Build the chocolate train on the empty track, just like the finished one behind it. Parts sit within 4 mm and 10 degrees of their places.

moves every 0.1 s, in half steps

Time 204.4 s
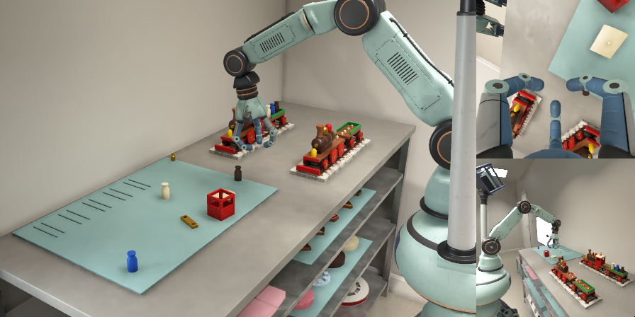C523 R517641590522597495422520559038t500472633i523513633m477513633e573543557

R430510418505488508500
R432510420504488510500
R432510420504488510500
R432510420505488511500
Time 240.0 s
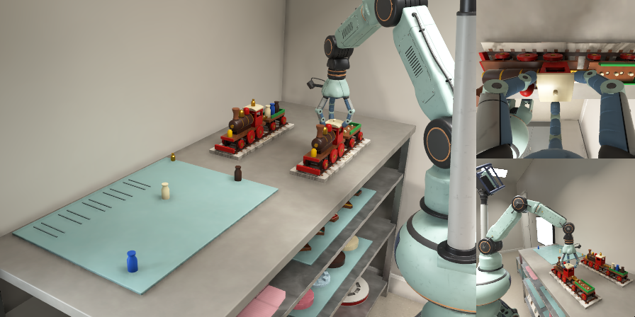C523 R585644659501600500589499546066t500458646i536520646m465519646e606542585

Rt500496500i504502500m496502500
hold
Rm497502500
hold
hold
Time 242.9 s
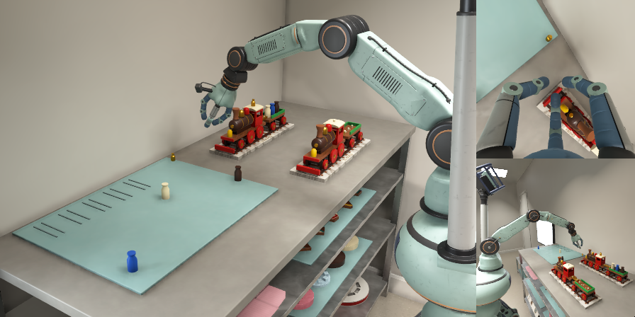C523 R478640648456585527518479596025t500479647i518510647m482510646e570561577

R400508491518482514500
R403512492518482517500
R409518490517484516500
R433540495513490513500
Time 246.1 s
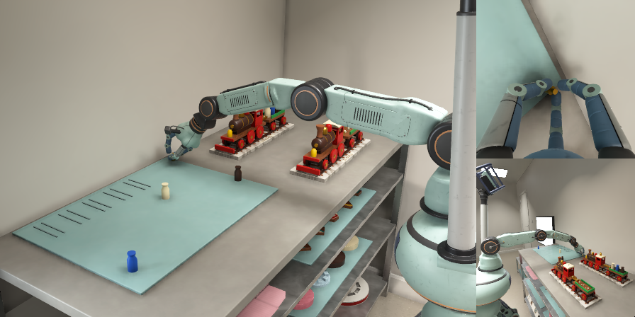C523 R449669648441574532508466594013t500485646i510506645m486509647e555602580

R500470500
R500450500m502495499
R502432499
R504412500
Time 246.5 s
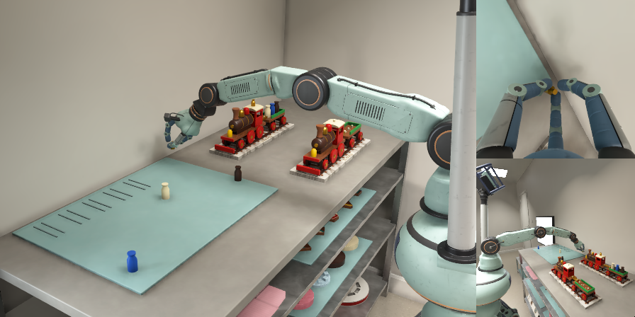C523 R449656648441574532508465593013t500485647i510506645m486509647e556595579

R512404500501498497500
R529406501499494491500
R549416503496490486500
R571436505496486482500
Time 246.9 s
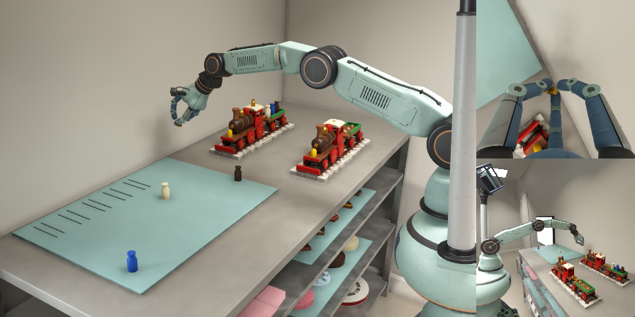C523 R457637649445578528500466594013t500485647i510506645m485509647e560580579

R590458508495482480500
R600474509495480480500
R602486509493480481500
R600494509492480484500
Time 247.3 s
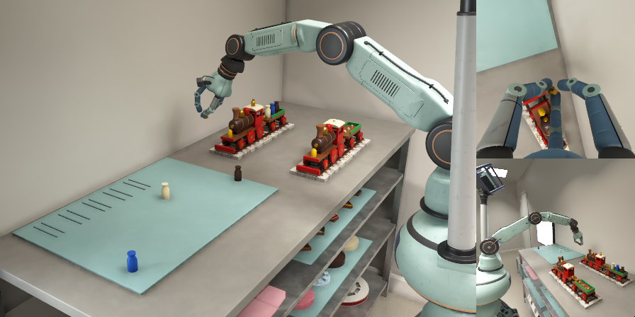C523 R479632650453586518482471594013t500485647i510506645m485509647e570565580

R602494509493478485500
R605494510493478488500
R602494509492480491500
R603494511491480494500
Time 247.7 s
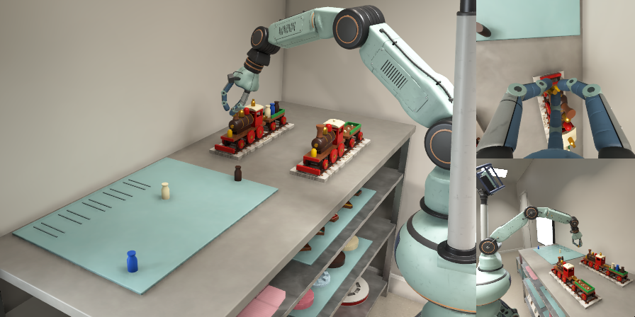C523 R502631652458590506465478591013t500485647i510506645m485509647e580555582

R603494511492482495500
R605494510492482498500
R604492508493482500500
R602492509492484503500
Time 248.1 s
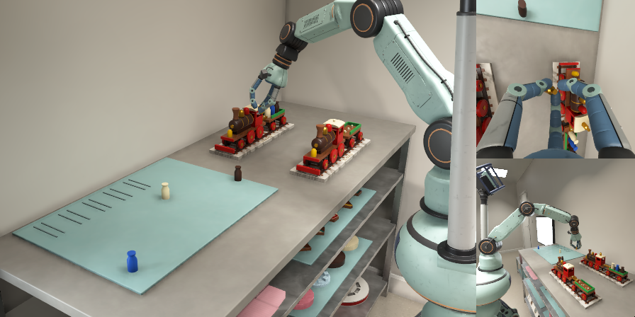C523 R524629654458591496453482587013t500485647i510506645m485509647e591548584

R602494509493484504500
R605494510495486508500
R605494510495486510500
R602492509496488512500
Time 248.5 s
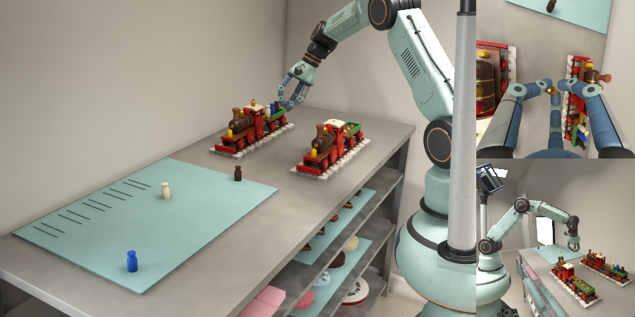C523 R547628655452587487445482582013t500485647i510506645m485509647e602544586

R602492509498490513500
R604492508500490514500
R604494508501492516500
R602494509503494517500
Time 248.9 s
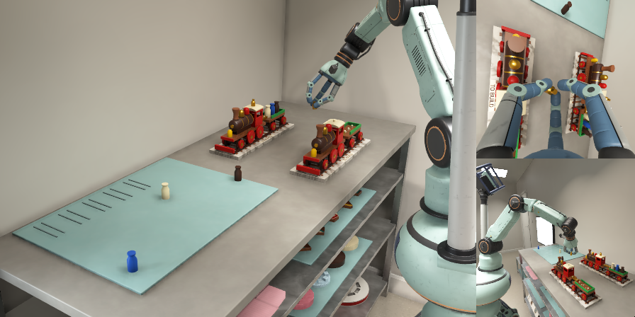C523 R570626657443581484443475578013t500485647i510506645m485509647e613541587

R594496507503496517500
R576510505504496514500
R554526504505498511500
R530532503
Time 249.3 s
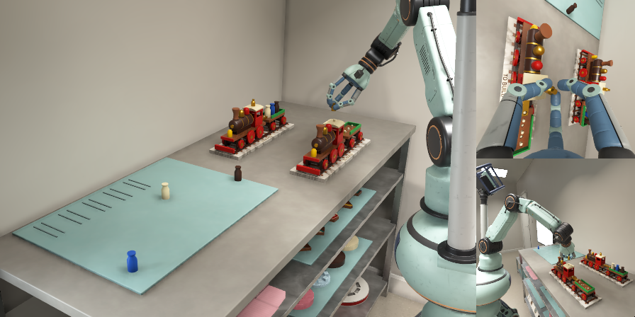C523 R584629658436575486444467576013t500485647i510506645m485509647e622542590

R513530502501500502500
R502520499
hold
hold
hold
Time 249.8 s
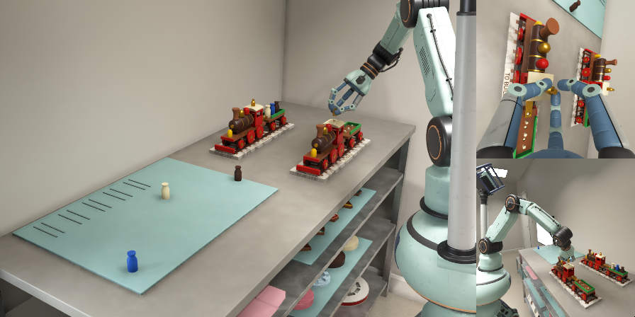C523 R585632658435575486444466576013t500485647i510506645m485509647e623543591

hold
R498506501
R498514501501500497500
R498518501502500496500
R499518498
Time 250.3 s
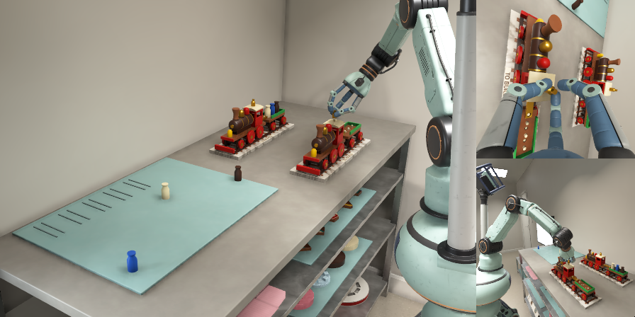C523 R585635658437576486444467575013t500485647i510506645m485509647e622544592

R499516498
R500516500
hold
Rm504496497
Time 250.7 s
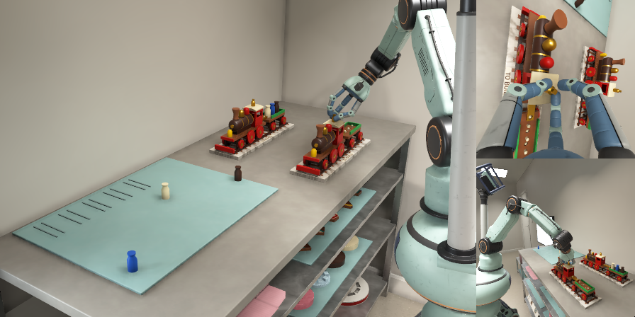C523 R585638658437576486444466575013t500485647i510506645m485509647e622545593

hold
hold
hold
Rt500501499m502498499
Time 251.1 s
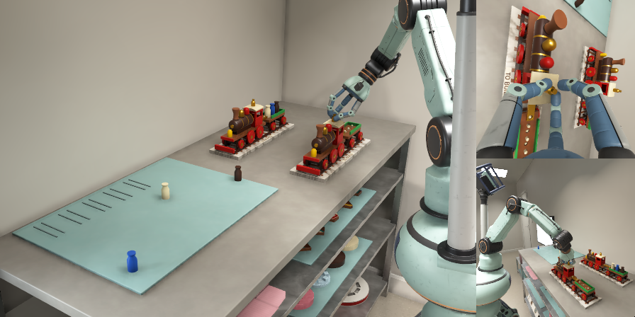C523 R585638658437576486444466575013t500485647i510506645m486509646e622545593

Rt500499500m500500501
Rt500498500i502501500m498501500
Rt500496500i504502500m496502500
Rt500494500i506503501m495503500
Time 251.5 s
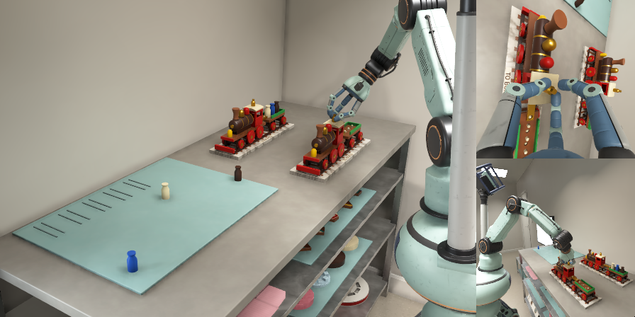C523 R585638658437576486444466575017t500482647i512507645m484510647e622545593

Ri506503501m496502500
Ri505503501m498500500
hold
Ri502501501
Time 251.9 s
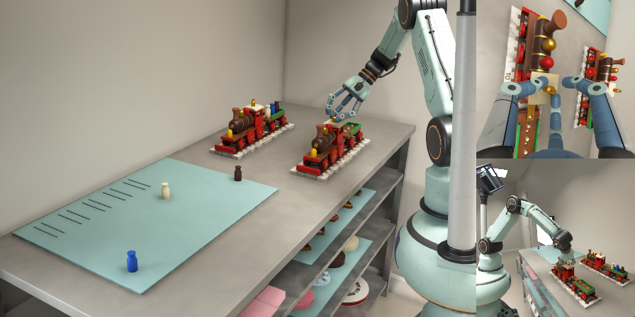C523 R585638658437576486444466575028t500478647i518511646m481511647e622545593

hold
hold
R500486500
R497472499t500501500m501500500
R488460491496498498500
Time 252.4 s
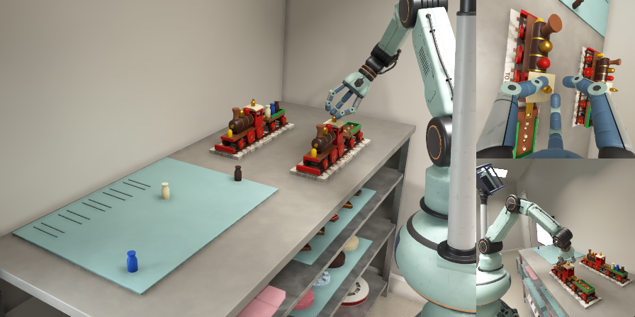C523 R584634658437576486443467575028t500478647i519511647m481511647e622543591

R472456482494498494500
R450472472489496490500
R429494462487496487500
R418510455486494485500
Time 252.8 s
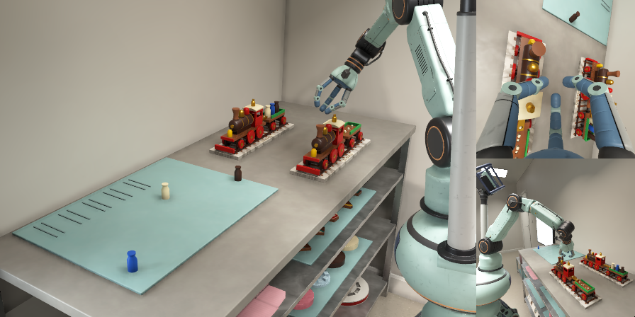C523 R572629651444580478439478576027t500478647i519511647m481511647e617541587

R414516452487494482500
R413518451488494481500
R412518449491494482500
R412518449493494481500
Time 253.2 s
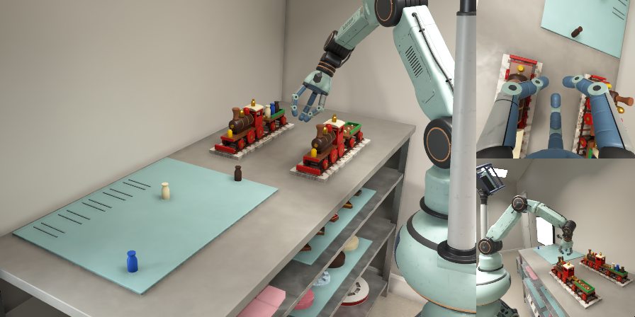C523 R553633639457585470434493574027t500478647i519511647m481511647e606542585

R412518449494494483500
R412518449497496483500
R412518449498496482500
R412518449499496484500
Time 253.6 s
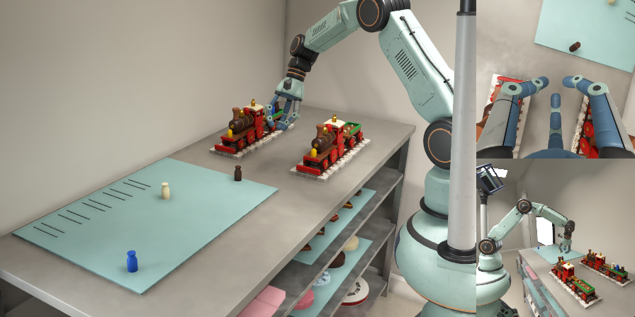C523 R534638628470589466431504572027t500478647i519511647m481511647e594544582

R412518449503496486500
R413518448504498488500
R413518448504498488500
R412518449507498489500
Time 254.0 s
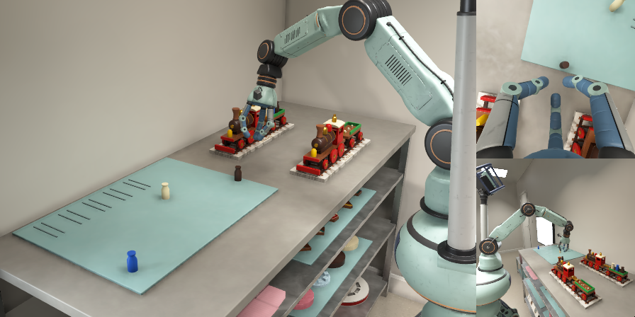C523 R515642617480593469430509571027t500478647i519511647m481511647e582549578

R414516450508500490500
R413518448509502492500
R413518448510502494500
R413518448511504495500
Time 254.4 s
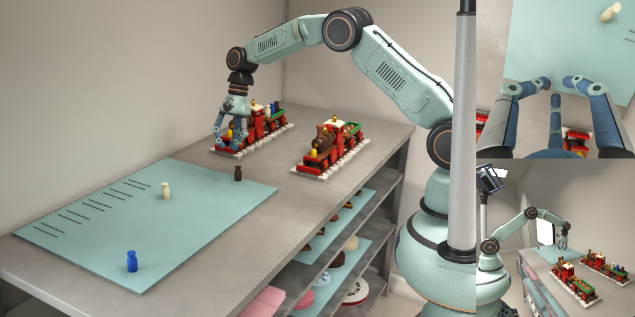C523 R496646605486596476431508572027t500479647i519511647m481511647e571555572

R413518448512504497500
R413518448512506500500
R412518446510506501500
R413518448511508503500
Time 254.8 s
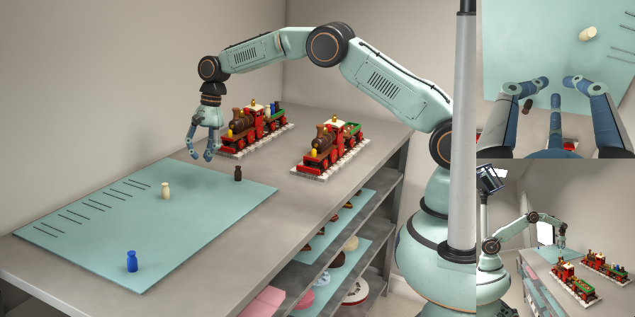C523 R476650594486598485435503576027t500479647i519511647m481511647e560563566

R413518448512508504500
R417516450513510506500
R420518451512510509500
R429516457510508508500
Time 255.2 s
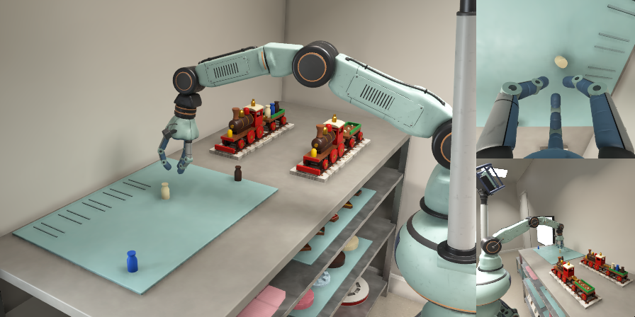C523 R458653583481598495440493580027t500479647i519511647m481511647e551574558

R440514464508508509500
R459516476504506507500
R478516488503504505500
R492512495
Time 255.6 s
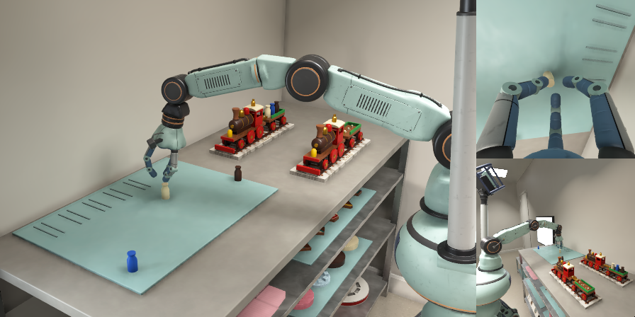C523 R451657579477597499444488582027t500479647i519511647m481511647e546581554

hold
R500500500
hold
hold
R501508502
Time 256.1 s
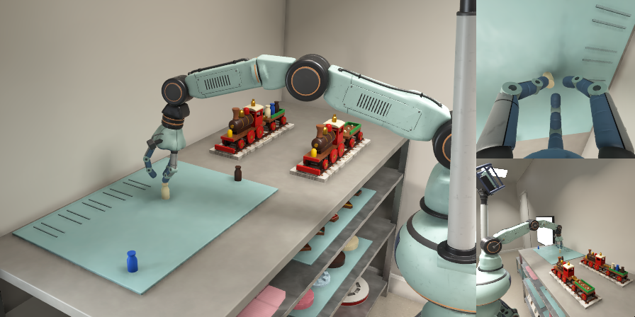C523 R450657579477597499444487582027t500479647i519511647m481511647e547581554

R498516501498500501500
R498522501
R500526500t500505500i495497500m505497500
R500524500
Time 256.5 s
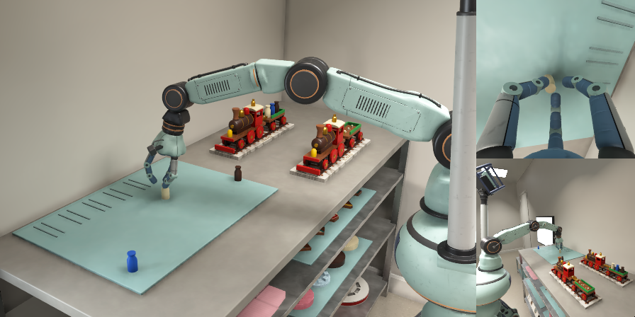C523 R450662579477597499444488582023t500481647i517510647m483510647e546583554

R500518500t500505500m505497500
R500510500t500501499i499499499m502499499
Rt500503498i497498498m504496497
R500502500
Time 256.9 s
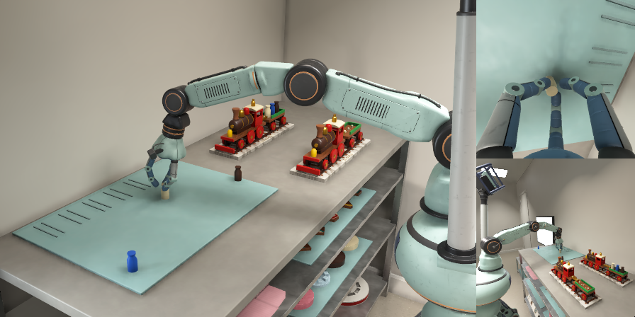C523 R450664579477597499444488582017t500482646i513507646m486509646e546584554

Rt500504499i497498499
Rm503496499
hold
hold
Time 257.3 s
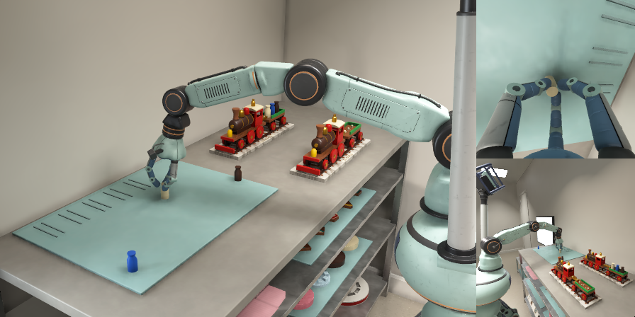C523 R450664579477597499444488582014t500483646i511506645m487509646e546584554

hold
hold
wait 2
R501486502
R506472506499498498500
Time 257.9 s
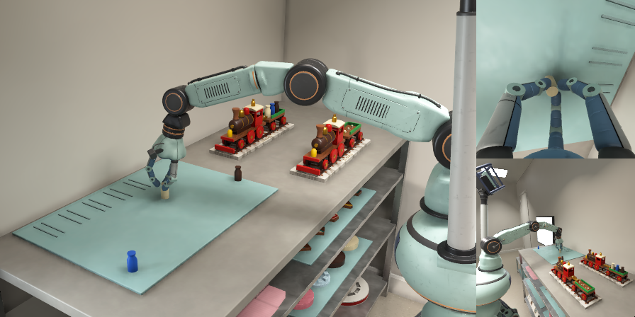C523 R450663579477597499444488582014t500483647i511506645m487509647e546583554

R525464517499498494500
R545466531497498492500
R565470547496498490500
R580476556495498489500m502495499
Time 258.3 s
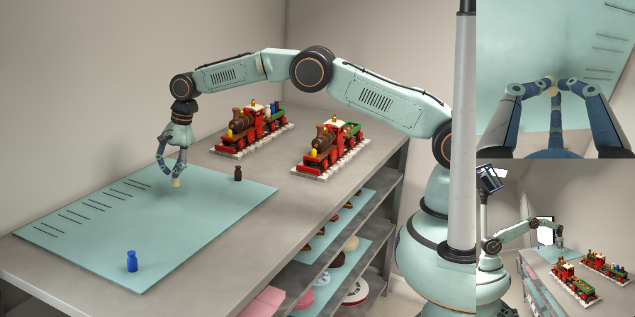C523 R460656585482598497442492581014t500483647i511506645m487509647e550575558

R584480559495498489500
R584480559495500489500
R585482560495500492500
R586480559495500492500
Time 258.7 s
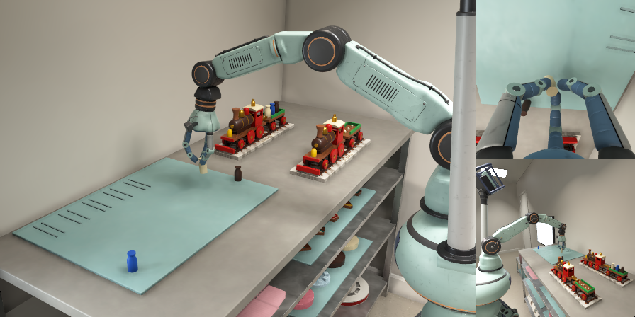C523 R478652598489599493442499581014t500483647i511506645m486508647e559564564

R587480561495500492500
R586480562496500493500
R584480559495502496500
R586480559495504496500
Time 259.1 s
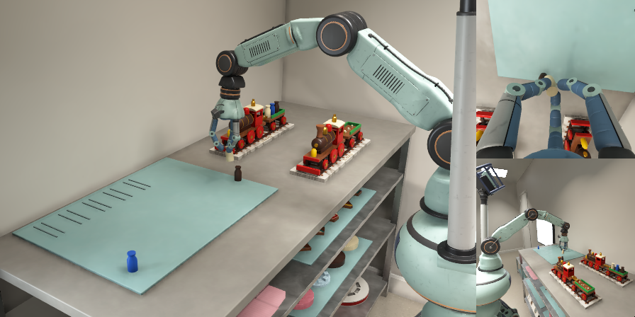C523 R498647612493599489442505581014t500483647i511506645m486508647e569556571

R587480561496504498500
R585480560496504498500
R585480560497504499500
R585480560497504499500
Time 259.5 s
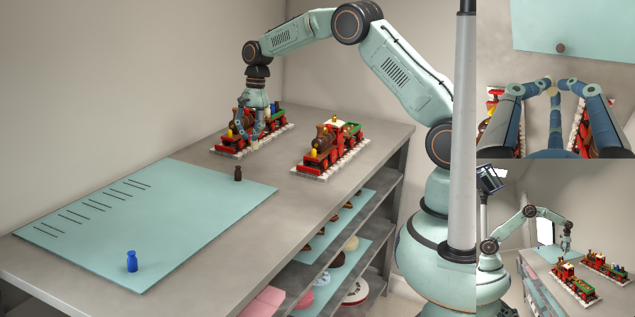C523 R517643625493599486445507583014t500483647i511506645m486508647e579551576

R586480559498504501500
R586480559498504501500
R587480561499506503500
R586480559501506502500
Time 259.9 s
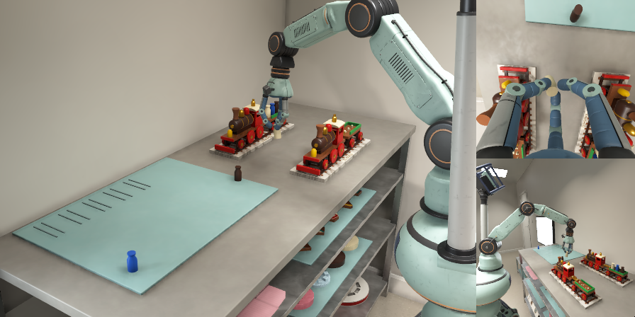C523 R536638638491598485448508585014t500483647i511506645m486508647e588547581

R586478559501506502500
R586478559502506503500
R585480560503504505500
R586480559505504504500
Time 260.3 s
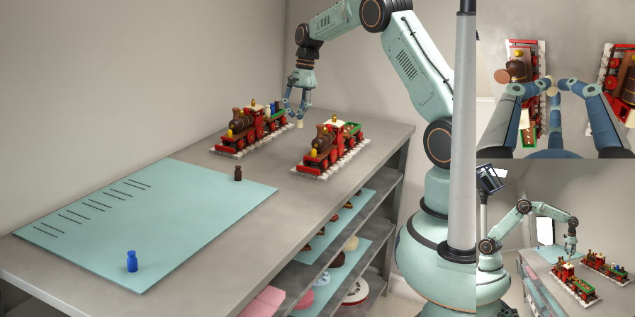C523 R555634651487598487451505587014t500483647i511506645m486508647e598545585

R586480559505504504500
R586478559506504506500
R586480559508504505500
R585480558508504505500
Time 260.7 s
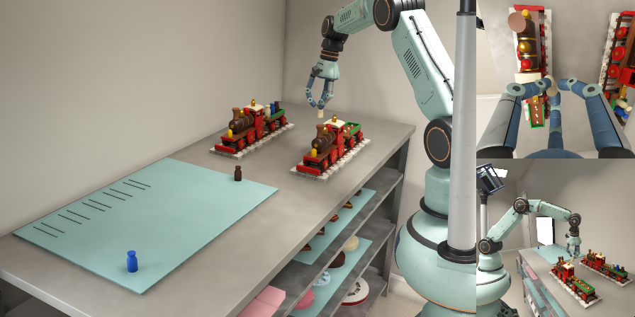C523 R574629665483598492454499589014t500483647i511506645m486508647e607545589

R585484558509504504500
R585492558509502504500
R578516553509500504500
R566542546509500504500
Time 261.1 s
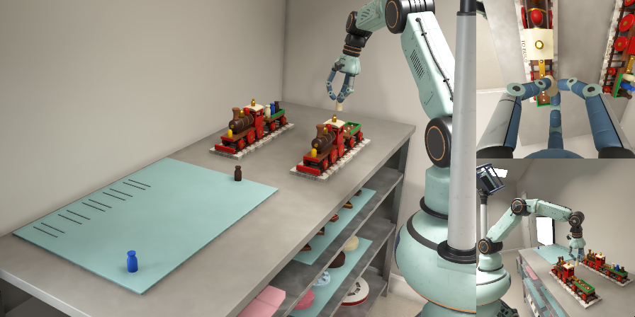C523 R592628677479598498455492589014t500483647i511506645m486508647e616548594

R542562530508502502500
R524570516
R509558506
R503540501m503497497
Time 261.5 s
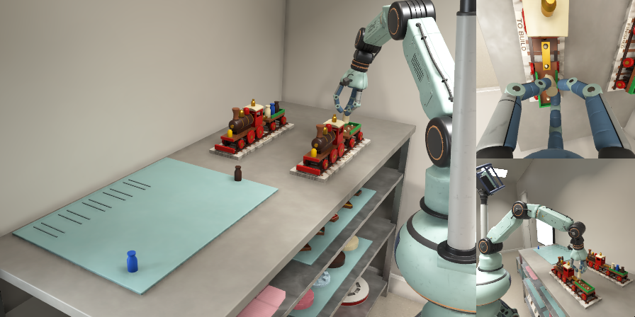C523 R599642682478598501456489589014t500483647i511506645m486508647e618553599

R500518500
hold
hold
hold
